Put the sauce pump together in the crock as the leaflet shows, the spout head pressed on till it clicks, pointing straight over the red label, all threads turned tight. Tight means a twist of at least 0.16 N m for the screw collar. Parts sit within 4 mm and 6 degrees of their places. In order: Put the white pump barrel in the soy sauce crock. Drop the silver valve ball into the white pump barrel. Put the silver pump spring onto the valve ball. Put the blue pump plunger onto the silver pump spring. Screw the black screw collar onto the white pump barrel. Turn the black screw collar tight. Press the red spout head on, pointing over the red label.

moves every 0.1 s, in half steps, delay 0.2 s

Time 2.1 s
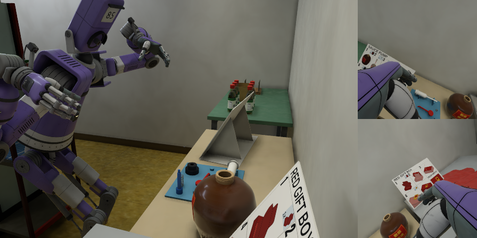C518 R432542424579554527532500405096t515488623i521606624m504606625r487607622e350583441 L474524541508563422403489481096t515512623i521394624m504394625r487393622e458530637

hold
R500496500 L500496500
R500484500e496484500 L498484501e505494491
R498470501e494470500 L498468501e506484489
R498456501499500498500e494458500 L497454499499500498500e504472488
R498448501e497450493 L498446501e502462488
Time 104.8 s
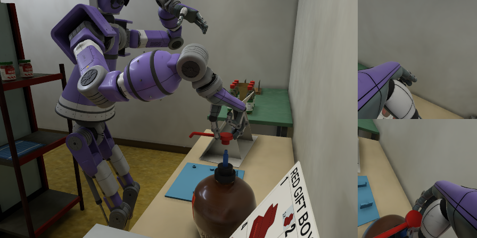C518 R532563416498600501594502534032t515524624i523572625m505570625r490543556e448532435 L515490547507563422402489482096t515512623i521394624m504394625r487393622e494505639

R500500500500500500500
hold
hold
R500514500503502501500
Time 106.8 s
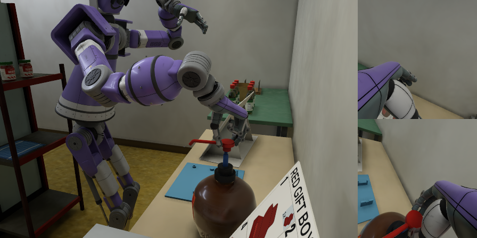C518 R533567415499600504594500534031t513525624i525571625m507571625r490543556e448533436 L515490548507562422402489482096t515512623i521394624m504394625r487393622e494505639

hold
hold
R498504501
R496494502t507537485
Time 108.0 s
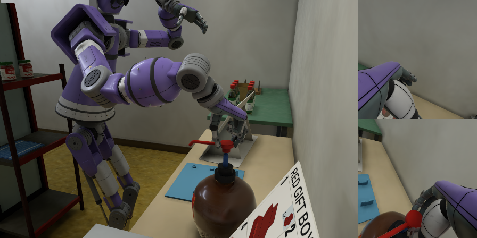C518 R532569416499600504594500534032t515524624i525571625m507570625r490543556e448534436 L515490548507562422402489482096t515512623i521394624m504394625r487393622e494505639

R500512500
R500520500t507537485i496478493
R500526500
R500530500
Rt505539484
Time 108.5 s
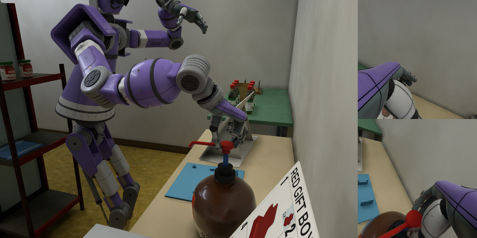C518 R532569416499600504594499534032t516524624i524571625m507570624r490543556e448534436 L515490548507562422402489482096t515512623i521394624m504394625r487393622e493505639

hold
R498516501t501540483i498479493m499483493
R498512501
R500508500
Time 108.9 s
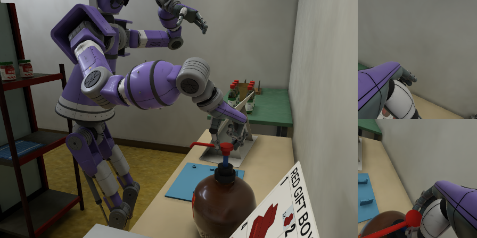C518 R532570415499600504594499534031t519524624i524571625m506569624r490543556e448535436 L515490548507562422402489482096t515512623i521394624m504394625r487393622e493505639

R500506500
R500504500501500502500t503540483
hold
hold
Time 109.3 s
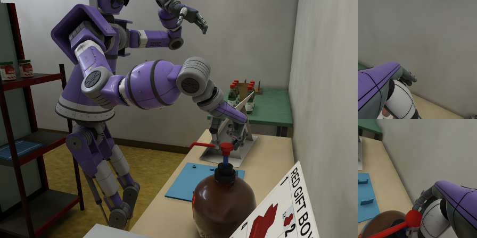C518 R532570415499600504594500534031t517524624i524571625m505569624r490543556e448535436 L515490548507563422402489482096t515512623i521394624m504394625r487393622e494505639

R500506500500496500500
R500506500500492500500
hold
hold
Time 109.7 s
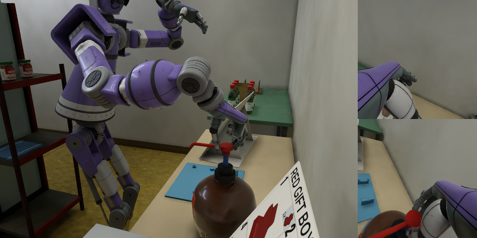C518 R532570415499600504593500536031t517524624i524571625m505569624r490543556e448534436 L515490548507563422402489482096t515512623i521394624m504394625r487393622e494505639

hold
Rt502521494i498489498m500491497
R500504500t500499500i500499500m500499500
Ri500501500m500501500
Rt500499500i500502500m500502500
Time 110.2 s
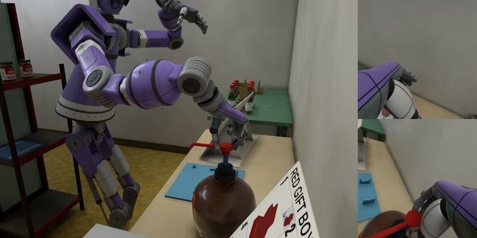C518 R532570415498600504593500537033t517523624i524572625m505569624r490543556e449534436 L515490548507563422402489482096t515512623i521394624m504394625r487393622e494505639

Rt500499500i500502500m500502500
Rt500499500i500503500m500503500
Rt499491500i500508500m500509501r500499504
Rt498490500i500510500m501511501r500498506
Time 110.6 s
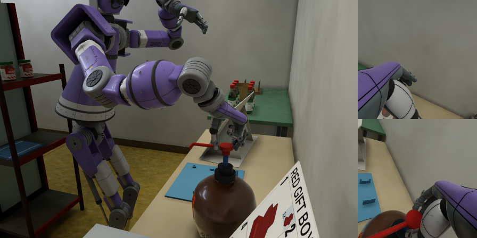C518 R532571415498600504593500537038t517520624i524574625m505572624r490543556e449534437 L515490548507563422402489482096t515512623i521394624m504394625r487393622e494505639

Ri500507500m501508501r500498508
Rt499497500i500502500
Rr500500504
hold
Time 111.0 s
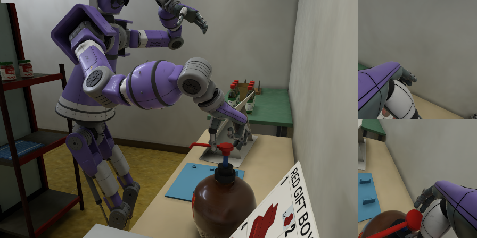C518 R532571415498600504593500537057t516511624i524583625m506582625r490540563e449534437 L515490548507563422402489482096t515512623i521394624m504394625r487393622e494505639

Rr500500502
hold
R500498500
hold
R500486500
R498466501
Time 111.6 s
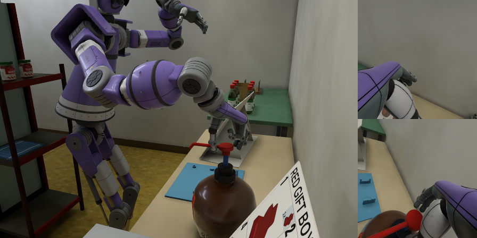C518 R532570415498600504593500537056t515511624i524582625m506582625r490540566e449534436 L515490548507563422402489482096t515512623i521394624m504394625r487393622e494505639

R495448498
R491438495
R476440484
R453448472
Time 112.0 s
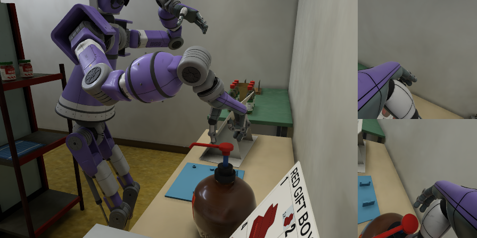C518 R531561415498600504593500537056t515511624i524582625m506582625r490540566e449531435 L515490548507563422402489482096t515512623i521394624m504394625r487393622e494505639

R433458459
R424466454
R430472458
R447480468
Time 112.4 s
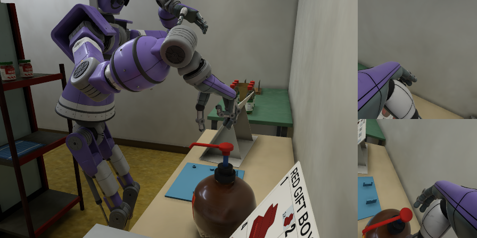C518 R520552408498600504593500537056t515511624i524582625m506582625r490540566e440527430 L515490548507562422402489482096t515512623i521394624m504394625r487393622e494505639

R468490481501498502500
R485496491
R497500497
hold
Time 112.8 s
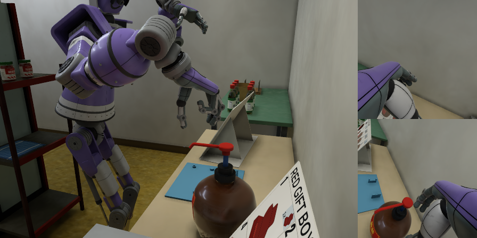C518 R512549403498600504593500538056t515511624i524582625m506582626r490540566e435525428 L515490548507563422402489482096t515512623i521394624m504394625r487393622e493505639

hold
hold
hold
hold
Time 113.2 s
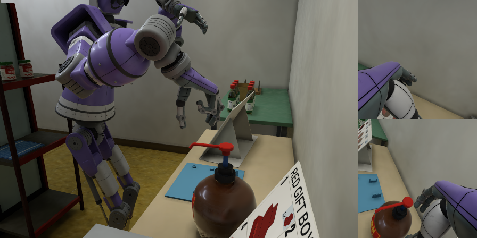C518 R512549403498600504593501538056t515511624i524582625m506582625r490540566e435525428 L515490548507563422402489482096t515512623i521394624m504394625r487393622e494505639

hold
hold
hold
hold
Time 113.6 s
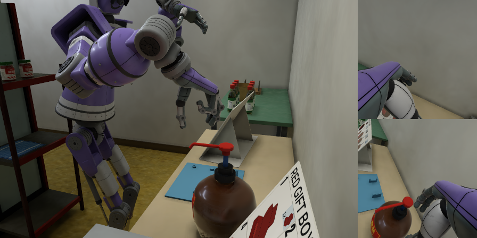C518 R512549403498600504593501538056t515511624i524582625m506582625r490540566e435525428 L515490548507563422402489482096t515512623i521394624m504394625r487393622e494505639

done
